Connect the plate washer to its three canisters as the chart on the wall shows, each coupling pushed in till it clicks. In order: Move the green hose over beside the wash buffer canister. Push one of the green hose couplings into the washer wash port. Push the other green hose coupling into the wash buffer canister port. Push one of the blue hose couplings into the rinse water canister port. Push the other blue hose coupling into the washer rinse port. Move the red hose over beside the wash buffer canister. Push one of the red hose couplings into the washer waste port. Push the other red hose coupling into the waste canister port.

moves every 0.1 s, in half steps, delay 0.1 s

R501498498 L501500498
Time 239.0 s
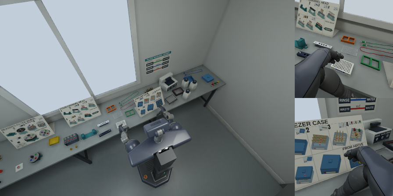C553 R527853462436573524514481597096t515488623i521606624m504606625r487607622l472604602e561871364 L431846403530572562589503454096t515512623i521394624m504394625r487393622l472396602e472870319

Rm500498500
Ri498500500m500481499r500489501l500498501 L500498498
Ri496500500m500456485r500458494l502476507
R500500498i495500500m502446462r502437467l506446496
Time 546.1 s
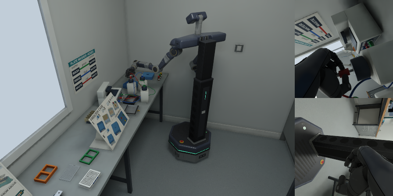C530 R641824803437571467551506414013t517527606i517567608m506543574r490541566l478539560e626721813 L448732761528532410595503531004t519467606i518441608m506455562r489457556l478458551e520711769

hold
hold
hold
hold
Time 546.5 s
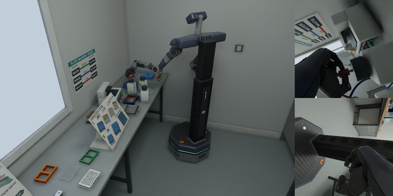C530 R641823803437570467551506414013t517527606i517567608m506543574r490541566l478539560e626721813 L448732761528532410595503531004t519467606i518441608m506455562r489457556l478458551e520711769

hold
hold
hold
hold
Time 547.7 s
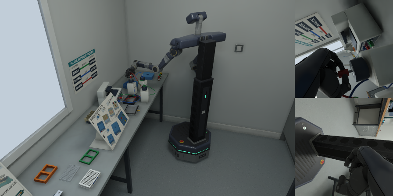C530 R641823803437570467551506414013t517527606i517567608m506543574r490541566l478539560e626721813 L448732761528532410595503531004t519467606i518441608m506455562r489457556l478458551e520711769

hold
hold
hold
hold
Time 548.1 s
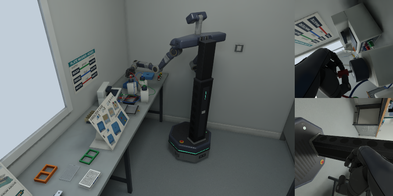C530 R641824803437571467551506414013t517527606i517567608m506543574r490541566l478539560e626721813 L448732761528532410595503531004t518467606i518441608m506455562r489457556l478458551e520711769

hold
hold
hold
hold
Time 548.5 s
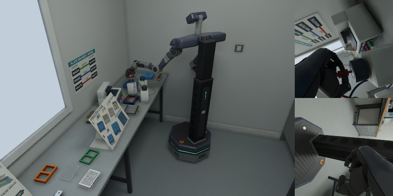C530 R641823803437571467551506414013t517527606i517567608m506543574r490541566l478539560e626721813 L448732761528532410595503531004t518467606i518441608m506455562r489457556l478458551e520711769

L503496499
L503490499t502493496i502510495m500500501
L501486498501500503500t501491496i502511494
L499484497500500504500t500494497i502508496
L501484498t499493496i502508495
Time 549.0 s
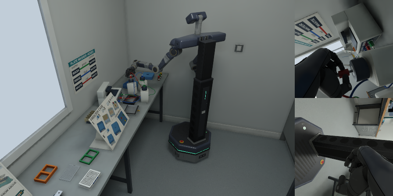C530 R641824803437571467551506414013t517527606i517567608m506543574r490541566l478539560e626721813 L448731761528532410595503531004t520467606i518441608m506455563r489457556l478458551e521711769

L503488499t499491495i502509494
L503492499t499490495i501510494
hold
L503498499t500492495i502509495m500500499
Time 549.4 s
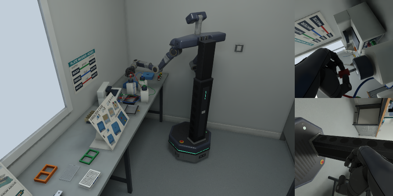C530 R641823803437571467551506414013t517527606i517567608m506543574r490541566l478539560e626721813 L447729761528532409595504531004t520467607i519441608m506455563r489457556l478458551e521711769

Lt499494497i502507497
Lt498495498i501506498
hold
L504500498
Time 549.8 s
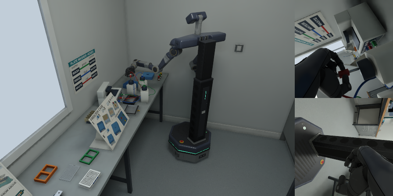C530 R641823803437571467551506414013t517527606i517567608m506543574r490541566l478539560e626721813 L447729761528532409595505531004t519467607i519441608m506455562r489457556l478458551e520711769

L505500496499500502500
hold
hold
hold
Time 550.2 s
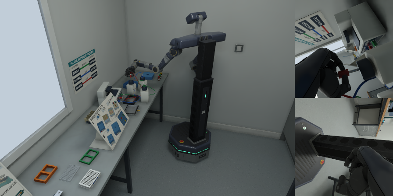C530 R641823803437571467551506414013t517527606i517567608m506543574r490541566l478539560e626721813 L448729761527532409595505531004t518467607i518441609m506455562r489457556l478458551e521712769

L501490498t501493496i502509495m500500501
L502480497503500499500t501492496i502510495
L504476490508502503500t501491496
L506478483514504504500
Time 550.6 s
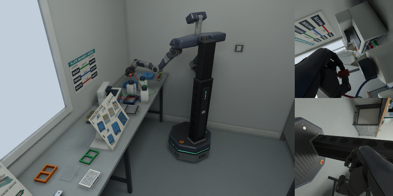C530 R641824803437571467551506414013t517527606i517567608m506543574r490541566l478539560e626721813 L447727760527533410595505531004t518467607i518442609m506455563r489457556l478458551e521712768

L508484476518506504500
L508490472523508505500
L509496475520506505500
L506502483514504504500
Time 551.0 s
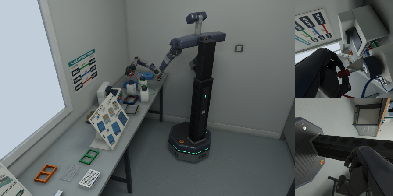C530 R641823803437571467551506414013t517527606i517567608m506543574r490541566l478539560e626721813 L448725756522546414596504527004t518467607i518442609m506455563r489457556l478458551e524716764

L504502490508502503500
L502500497
hold
hold
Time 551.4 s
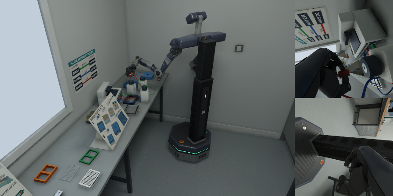C530 R641823803437571467551506414013t517527606i517567608m506543574r490541566l478539560e626721813 L449725754520552417597504525004t518467607i518442609m506455563r489457556l478458551e527718762

hold
hold
hold
L502496501
hold
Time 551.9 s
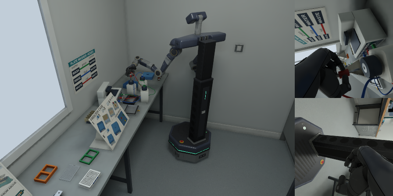C530 R641823803437571467551506414013t517527606i517567608m506543574r490541566l478539560e626721813 L449725754520552417597504525004t518467607i518442609m506455563r489457556l478458551e527718762

L503498499
hold
hold
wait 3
L503508495499500497500
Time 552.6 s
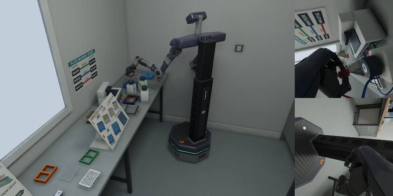C530 R641823803437571467551506414013t517527606i517567608m506543574r490541566l478539560e626721813 L449725754520552417597504525004t518467607i518442609m506455563r489457556l478458551e527718762

L503516492497500493500
L503516495
L502512497
L503510499
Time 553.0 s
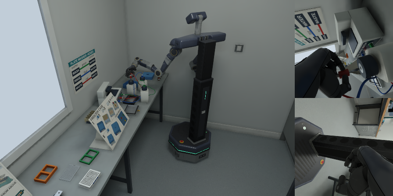C530 R641823803437571467551506414013t517527606i517567608m506543574r490541566l478539560e626721813 L449728753521550416597502525004t518467607i518442609m506455563r489457556l478458551e527718761

L503508499
L503510499
L504512498
L504512498500500504500
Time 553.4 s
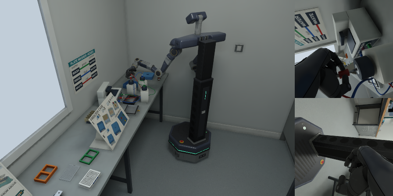C530 R641823803437571467551506414013t517527606i517567608m506543574r490541566l478539560e626721813 L449731753521550416597502526004t519467607i518442609m506455563r489457556l478458551e527719761

L506514499497500508500
L506518499497500508500t500489494i502511493
L506518499500500504500t501487493i502513492
L504512498501500498500t502486493i503515491
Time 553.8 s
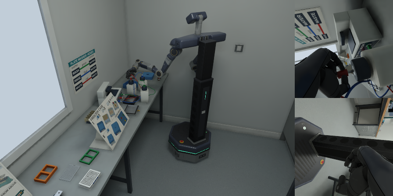C530 R641824803437570467551506414013t517527606i517567608m506543574r490541566l478539560e626721813 L449733753519550416596507525004t517467607i518441609m506455563r489457556l478458551e529720761

L502504497501500494500t503484491i504517489
Lt503483490i504518488
Lt503482489i504519487
hold
hold
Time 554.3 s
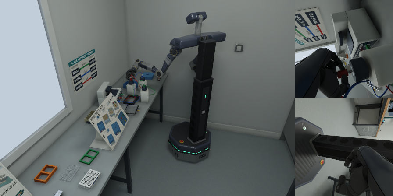C530 R641824803437571467551506414013t517527606i517567608m506543574r490541566l478539560e626721813 L449734753519551416597505525004t517467606i518441609m506455563r489457556l478458551e529720761

L503502499t501490495i502510494
Lt499500500i500501500
Lt500502500i500499500
Lt500504501i499497500
Lt501504500i500496499
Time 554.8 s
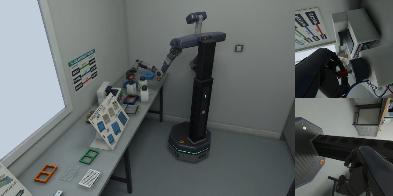C530 R641824803437571467551506414013t517527606i517567608m506543574r490541566l478539560e626721813 L449734753520551416597505525006t517468606i518440609m506455563r489457556l478458551e529720761

Lt500505500i499493499m500501503r500501502l500501501
Lt500502499i499495499m500501506r500500504l501503503
Lt500501500i500498500m500502507r500501504l501502505
L502490497496500500500m500500506r501503504
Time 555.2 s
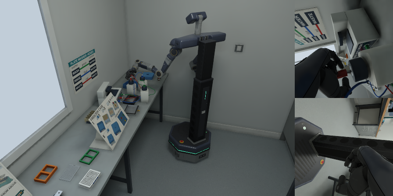C530 R641823803437571467551506414013t517527606i517567608m506543574r490541566l478539560e626721813 L449735753520551416597505525013t517473606i517433608m506456568r490457559l478461553e529720761

L502476497489500498500m500500502r501502504
L502468497486500496500m500500503r500501505l500499503
L499468497486500496500m500500503
L501478498489500498500l500500502
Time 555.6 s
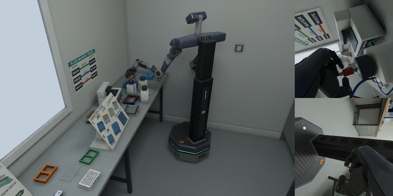C530 R641823803437571467551506414013t517527606i517567608m506543574r490541566l478539560e626721813 L449729752521543412597505525012t517473607i518434608m506457573r490460564l478460557e528719761

L504488498r500500501
Ll500500501
Ll501500501
hold
L501500498t500495500i500505500l501501501
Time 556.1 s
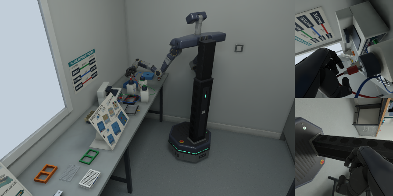C530 R641823803437571467551506414013t517527606i517567608m506543574r490541566l478539560e626721813 L449727752521540411597505525013t517473607i518434608m506456574r490460566l478460559e527718761

hold
L501500498i500505500
Li501505500
L503500499t501498500i501505500
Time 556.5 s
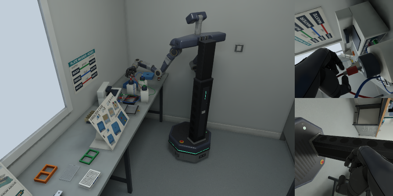C530 R641823803437571467551506414013t517527606i517567608m506543574r490541566l478539560e626721813 L449728752521540411597505525005t517468607i518439608m506456574r490460566l479461560e527718761

Li501505500
Lt500497500i500505500
Lt500496500i501505500
L501502498t500501499i500501499
